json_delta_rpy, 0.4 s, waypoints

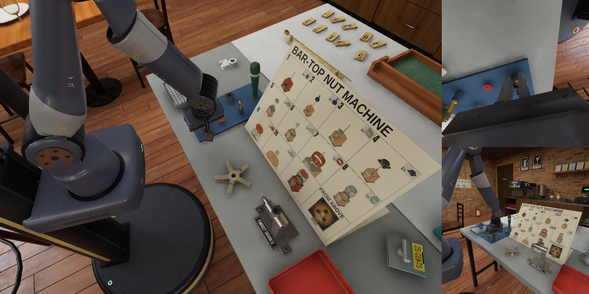R 384 116 27, -9 29 -95, -96 -26 1, 13. Base. Camera 400 -405 646, 3 57 -82, 97 -20 -11

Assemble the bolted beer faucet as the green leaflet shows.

{"arm": {"position": {"x": 0.2, "y": -0.2, "z": 5.8}, "grip": 0.00}, "base": {"forward": 0.1, "left": -0.1, "turn_left": 0.0}}
